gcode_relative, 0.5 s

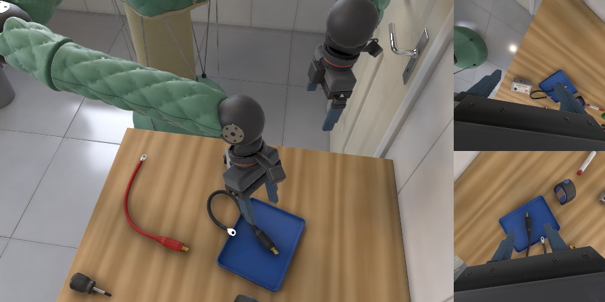R 1019 -188 955, 39 6 -92, 31 -95 7, 60. L 897 27 1033, -2 -8 -100, 94 -33 0, 110. Camera 1307 -417 1639, -53 27 -81, 47 88 0

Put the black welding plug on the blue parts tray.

M2
